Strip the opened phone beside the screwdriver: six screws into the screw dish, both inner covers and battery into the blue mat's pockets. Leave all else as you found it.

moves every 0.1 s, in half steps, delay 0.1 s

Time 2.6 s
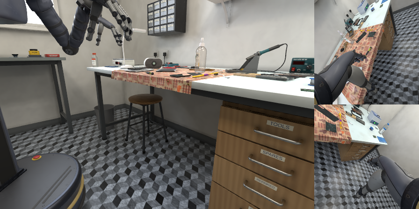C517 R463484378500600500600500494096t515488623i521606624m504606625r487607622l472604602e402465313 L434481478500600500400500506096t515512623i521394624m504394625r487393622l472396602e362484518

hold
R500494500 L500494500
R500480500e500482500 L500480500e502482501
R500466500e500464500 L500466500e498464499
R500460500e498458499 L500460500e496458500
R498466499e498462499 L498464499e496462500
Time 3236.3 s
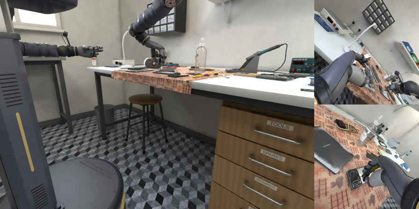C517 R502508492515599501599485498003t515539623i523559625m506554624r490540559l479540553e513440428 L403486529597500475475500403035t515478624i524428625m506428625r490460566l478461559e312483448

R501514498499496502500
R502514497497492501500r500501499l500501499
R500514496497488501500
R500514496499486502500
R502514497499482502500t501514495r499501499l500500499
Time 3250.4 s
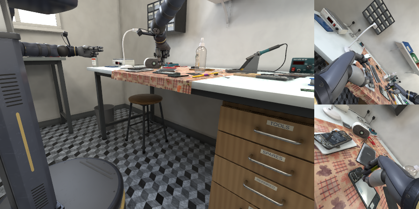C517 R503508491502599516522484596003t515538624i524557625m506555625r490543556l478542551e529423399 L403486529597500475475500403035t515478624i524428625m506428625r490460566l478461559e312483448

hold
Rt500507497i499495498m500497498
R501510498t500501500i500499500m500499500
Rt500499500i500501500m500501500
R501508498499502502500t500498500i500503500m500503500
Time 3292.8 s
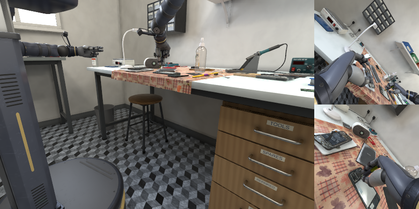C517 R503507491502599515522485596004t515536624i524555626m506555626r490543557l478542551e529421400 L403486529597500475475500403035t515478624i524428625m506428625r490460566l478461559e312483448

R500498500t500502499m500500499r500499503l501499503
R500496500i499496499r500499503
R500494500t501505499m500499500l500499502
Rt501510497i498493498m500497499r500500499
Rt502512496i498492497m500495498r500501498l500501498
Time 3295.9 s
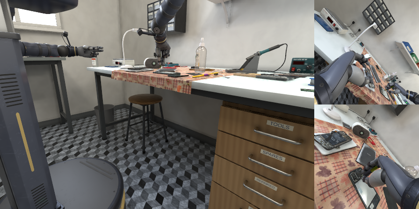C517 R503507491502599515522485596004t515536624i524555626m506555625r490543557l478542552e529421400 L403486529597500475475500403035t515478624i524428625m506428625r490460566l478461559e312483448

R500498500t501510497i498493497l500500499
R500498500r500500499
R500496500t501506498i498494497
Rt501505499i498494498m501498499
R498498499l500500501
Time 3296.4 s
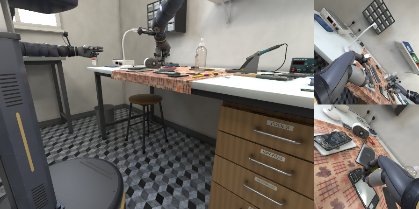C517 R503507492502599515522485596003t515537624i524555626m506555625r490543556l478542551e529420400 L403486529597500475475500403035t515478624i524428625m506428625r490460566l478461559e312483448

R498498499t501506498r500500501
R500498500t500505498i498494498
Rt500503499i499496498m500499499r500499502l501499501
Rl501499502
Rt501505499r500499502
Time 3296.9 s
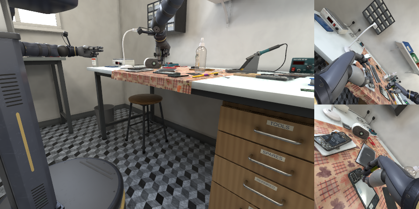C517 R503506491502599515522485596004t515536624i524555626m507555625r490542558l478541552e529420399 L403486529597500475475500403035t515478624i524428625m506428625r490460566l478461559e312483448

Rt501507498i498494498m500498499
Rt501509498i498493498m500496499r499501499l500500499
Rt501508498l500501498
Rt501507498r500501498
Rt501505498i498494498m500498498
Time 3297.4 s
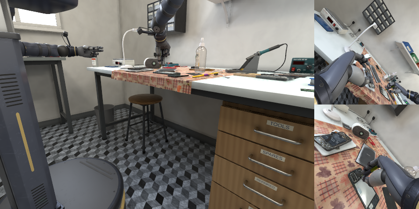C517 R503506491502599515522485596003t516537624i525555626m507555626r490542558l478541552e529420399 L403486529597500475475500403035t515478624i524428625m506428625r490460566l478461559e312483448

Rt500503499i498495498m500499499
Rr500499501l501499501
Rr500499502l501499502
Rt501505498m500498499
R500492496501502498500l500500501
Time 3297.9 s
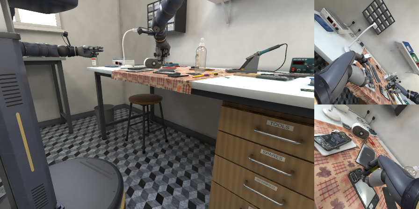C517 R503506491502599515522485596004t515536624i524555626m506555625r490542559l479540553e529420399 L403486529597500475475500403035t515478624i524428625m506428625r490460566l478461559e312483448

R504482491504506498500
R509484479503516499500t501507498i498494498m500497499r500500499
R513494468502528501500t501510497i498492497m500496498r500501498l500501499
R517500463500534500500t501511497l500501498
R518500461500534500500r499501498e501506484
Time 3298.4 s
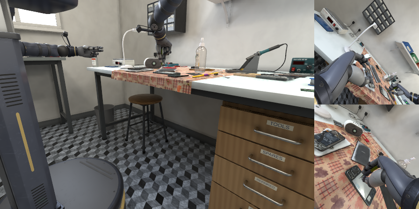C517 R506504486505598517537483591003t516537624i524555626m506555625r490542558l478541553e530421395 L403486529597500475475500403035t515478624i524428625m506428625r490460566l478461559e312483448

R518500461500534500500t501510497
R517500463500534500500t501509497r500501499l500500499
R517500463498534499500t501507498i498493498
R518500461498534499500m500497499
R518500461500534500500i498494498
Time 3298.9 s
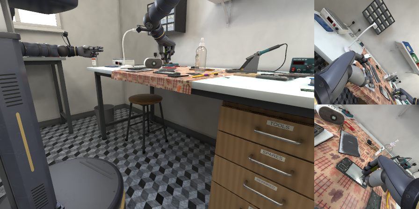C517 R511504475510599514565483574003t516537624i524555626m506555625r490543557l478541551e530424390 L403486529597500475475500403035t515478624i524428625m506428625r490460566l478461559e312483448

R516500460500534500500t501506499m500498499
R518500461500536500500t501504499r500499500l501500501e500500500
R517500463500536500500i499495498r500499501e500502500
R518500464498534499500t500503499m500499499r500499502l501499502e499506497
R518502461498534499500r500499503l500499502e499506497
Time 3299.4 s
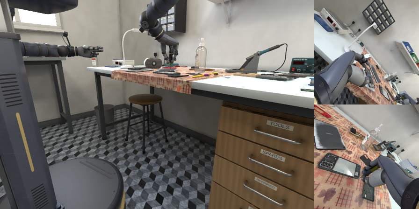C517 R516504464514598510586483548004t516536624i524555626m506555625r490542557l479541552e530425388 L403486529597500475475500403035t515478624i524428625m506428625r490460566l478461559e312483448

R519500463500534500500t500504499l500499502
R518500461500534500500t500505498m500497499
R517502463498534499500t500506498
R515504469500532500500r500500499
R510510480500520500500t500507498l500501499
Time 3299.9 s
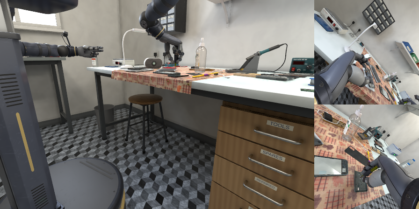C517 R521504454517598505597483518004t515536624i524555626m506555625r490542560l478540554e530427386 L403486529597500475475500403035t515478624i524428625m506428625r490460566l478461559e312483448

R505516492r499501498
R501512498l500501498
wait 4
R500500500
hold
hold
R508504498506502516500
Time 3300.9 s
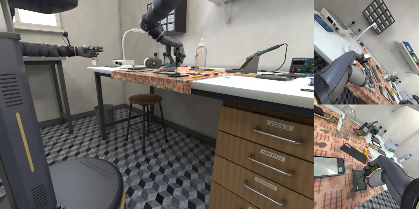C517 R522506452517598504598482513004t515537624i525555626m506555625r490542558l478541552e529429386 L403486529597500475475500403035t515478624i524428625m506428625r490460566l478461559e312483448

R518508497513502528500
R519508496513502525500
R512508496509502520500t501507498i498494498m500496498r500500499
R506506499t501506498i498495498m500497498
R502504501502500504500
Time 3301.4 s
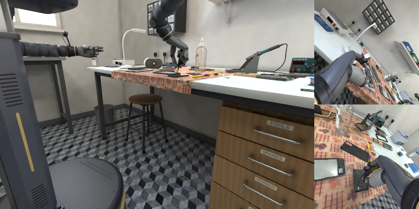C517 R525508452499599512599500510004t515537624i524555626m506555625r490542558l478541552e530426377 L403486529597500475475500403035t515478624i524428625m506428625r490460566l478461559e312483448

R503504499502500504500e501492498
R504502498503500507500t500508498i499494498m500496499
R504500498503500509500t501509498i498493498
R504500498503500509500t501510497m500495498
R504500498505502508500t501509497r500501499l500501499
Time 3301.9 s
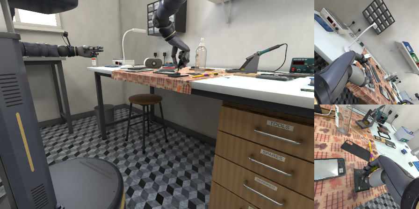C517 R525509452493599514599505510003t515537624i525555626m506555625r490542557l478541552e530424375 L403486529597500475475500403035t515478624i524428625m506428625r490460566l478461559e312483448

R504500498505502508500t500506498i499494498m500497498
R504502498503500509500t500504499i499495498m500498499r500500501l501500500
R504502498503500509500t500503499i499496498r500499502l501499502
R504502498503500509500r500499503
R503502499503500509500r500499502l501499502
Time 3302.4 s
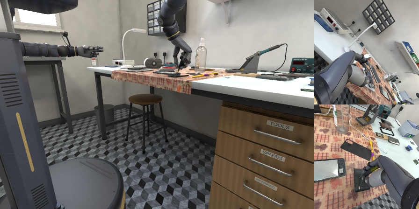C517 R526510451485597518599513510004t515536624i525555626m507555625r490543557l478541552e529423371 L403486529597500475475500403035t515478624i524428625m506428625r490460566l478461559e312483448

R504500498505500508500t500504499
R504500498505500508500t500506499i498495499m500497499
Rt500507498r500500499
Ri498494498l500501499
R500500500t500505498i499495498
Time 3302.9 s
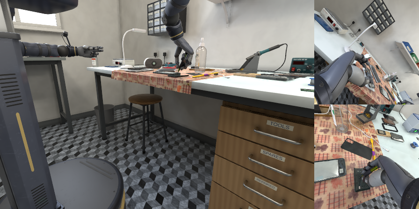C517 R527510451478595521597520510004t515537624i524556626m507555626r490542559l479540554e529422368 L403486529597500475475500403035t515478624i524428625m506428625r490460566l478461559e312483448

Rt500504499m500498499
Rr500500501l500499501
hold
hold
hold
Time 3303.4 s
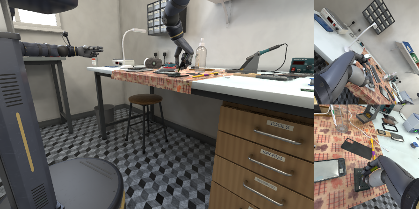C517 R527510451478595521597520511004t515536624i525555626m507555626r490542560l479540554e529422368 L403486529597500475475500403035t515478624i524428625m506428625r490460566l478461559e312483448

Rt500503499i499496499r500500501l501500501
Ri499497499
Rr500499502l501500502
Rt500502499m500499499
Rt500503499
Rt501505499i498496499m500498499
R497496501498500499500t501506499i498495499m500497499r500500499
R493492503497500493500t501507498i498494498m500496499r500501498l500500498
R490488505494500487500t500506498i499494498
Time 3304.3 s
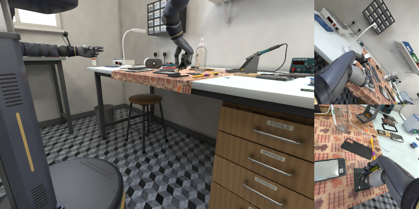C517 R526510451479596520598519510004t515536624i524555626m507555625r490541561l479540556e529422368 L403486529597500475475500403035t515478624i524428625m506428625r490460566l478461559e312483448

R485486505491500480500t500504499i499495498m500498499r500501498
R479486503488498474500
R474486500486498470500i499496499r499500500
R472486499486498467500t500503499i499497499r500499501l500500501
R474486500486498470500m500499499r500499502e500512562
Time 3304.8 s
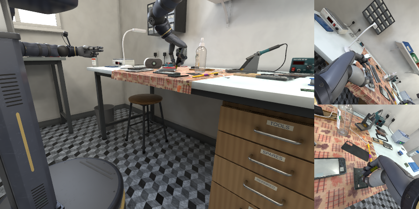C517 R522506451502599510599497511004t515536624i525555626m507555626r490542560l479540554e530425377 L403486529597500475475500403035t515478624i524428625m506428625r490460566l478461559e312483448

R484492502490500482500t500502499l501500502e500506545
R496496502497500493500r500500502
Rt500503500
Rt501505499m500498499
Rt501506498i498496498m500497499r500500499l500500499
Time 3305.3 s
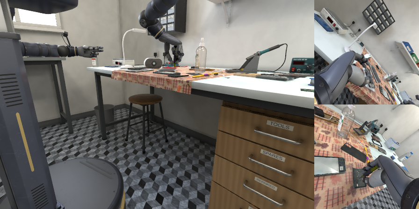C517 R520504451513599505598486512005t515536624i525555626m507556625r490541562l479540556e530427385 L403486529597500475475500403035t515478624i524428625m506428625r490460566l478461559e312483448

Rt501505498m500498499r500500498
Rt500504499
Rt500506499m500497499
Rt501508498i499494498m500496498r500501498l500501499
Rl500501498
Rt500506498m500497499r500501498
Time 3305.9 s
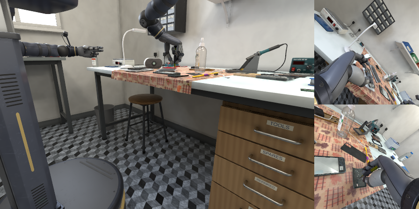C517 R520504451513599505598486512004t515536624i524555626m507555625r490541560l479540555e530427385 L403486529597500475475500403035t515478624i524428625m506428625r490460566l478461559e312483448

Rt500505499i498495499
Rt500504499i498496499
Rr500500501l501500501
Rm500498499
R499500502t500503499r500499502l500499502
